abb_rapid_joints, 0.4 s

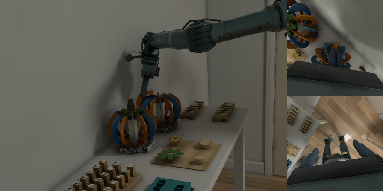R joints 113 29 -81 111 -64 100 -94, 345 -72 406, 0 0 -100, 0 -100 0, 110. L joints 66 65 -70 70 68 -79 71, 509 553 152, 11 23 -97, 91 -42 1, 2. Torso joints 465. Base. Camera -688 1134 518, 87 -42 -27, -46 -89 -8
T_ROB_R: MoveAbsJ [112.7,29.4,-81.3,111.5,-63.9,100.4,-93.9], vmax, fine, tool0;
T_ROB_R: g_MoveTo 110.0;
T_ROB_L: MoveAbsJ [65.8,65.4,-70.4,69.9,67.8,-78.6,70.7], vmax, fine, tool0;
T_ROB_L: g_MoveTo 2.2;
Set_torso [465.1];
Set_base [0.0,0.0,0.0];

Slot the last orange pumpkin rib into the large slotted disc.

T_ROB_L: MoveAbsJ [64.0,64.8,-70.6,69.4,67.5,-76.6,71.2], vmax, fine, tool0;
T_ROB_L: g_MoveTo 0.2;
